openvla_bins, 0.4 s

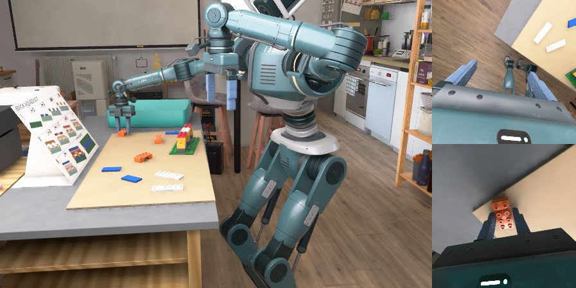R -427 -60 1823, 2 96 28, 97 5 -24, 37. L 12 -110 1009, 1 96 29, -42 -26 87, 110. Base. Camera 487, -2 -96 -29

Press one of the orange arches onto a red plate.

129 126 126 128 128 128 3 128 128 128 128 128 128 255 128 128 128
